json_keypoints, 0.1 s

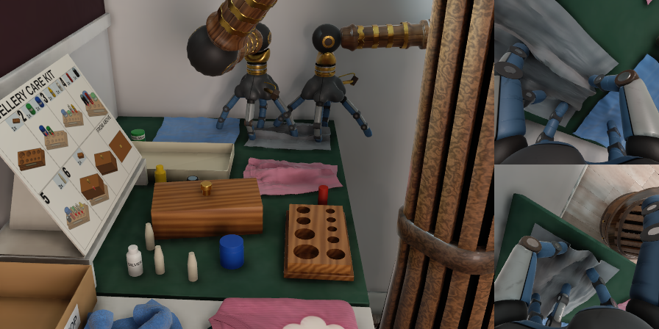R 539 -142 17, 0 0 -100, -63 78 0, 62, tips 0 -38 177, 139 0 163, 0 43 177, -139 0 163. L 665 11 17, -1 1 -100, -63 78 1, 64, tips 0 44 178, 118 0 176, 0 -39 177, -120 0 175. Base. Camera -606 883 652, 75 -49 -44, -55 -83 -1
{"right": {"points": [538.9, -141.6, 137.1, 565.0, -173.7, 17.3, 513.8, -110.1, 16.9], "thumb": [0.0, -37.8, 177.3], "index": [138.7, 0.0, 163.1], "middle": [-0.3, 43.5, 177.1], "ring": [-139.2, 0.2, 163.1]}, "left": {"points": [665.7, 9.2, 137.1, 638.6, 43.1, 17.6, 691.3, -21.9, 16.6], "thumb": [0.0, 44.3, 177.9], "index": [118.4, 0.0, 175.5], "middle": [0.0, -39.0, 176.7], "ring": [-119.5, 0.0, 175.4]}, "base": [0.0, 0.0, 0.000]}

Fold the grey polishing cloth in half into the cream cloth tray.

{"right": {"points": [539.0, -141.5, 134.7, 568.4, -178.2, 14.9, 510.2, -105.8, 14.5], "thumb": [0.0, -45.8, 179.3], "index": [143.4, 0.0, 159.5], "middle": [-0.3, 50.0, 179.1], "ring": [-143.2, 0.2, 159.7]}, "left": {"points": [665.4, 8.8, 134.2, 637.1, 44.1, 14.1, 694.1, -26.4, 14.2], "thumb": [0.0, 47.3, 178.4], "index": [133.5, 0.0, 167.0], "middle": [0.0, -46.6, 178.2], "ring": [-133.4, 0.0, 167.4]}, "base": [-0.1, 0.0, 0.000]}
